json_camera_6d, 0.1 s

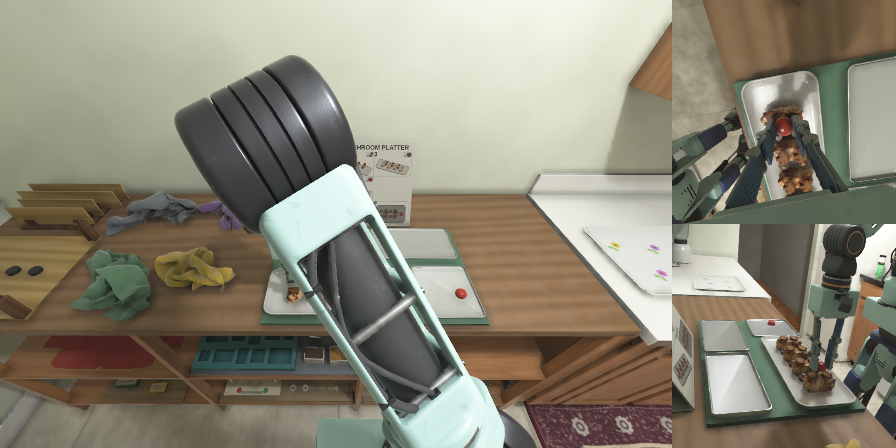R -119 138 717, 1 73 68, -8 -68 73, 29. Base. Camera 1570, 0 -73 -68
{"arm": {"position": [-0.119, 0.138, 0.717], "rotation": [-0.997, 0.061, -0.055, -0.082, -0.678, 0.730], "gripper": 0.029}, "base": [0.000, 0.000, 0.000]}

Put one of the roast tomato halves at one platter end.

{"arm": {"position": [-0.161, 0.151, 0.728], "rotation": [-1.000, 0.002, -0.004, -0.004, -0.681, 0.732], "gripper": 0.027}, "base": [0.000, 0.000, 0.000]}
